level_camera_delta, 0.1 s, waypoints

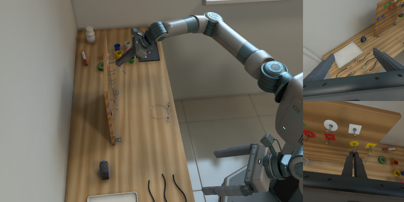R -155 1029 1187, -72 70 0, -5 -5 100, 6. L 184 842 485, -76 60 26, 38 8 92, 128. Base. Camera 1289, 0 74 67, 100 0 0

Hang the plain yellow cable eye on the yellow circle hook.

R498502501500501503494 L500500500500500500500 B499500500
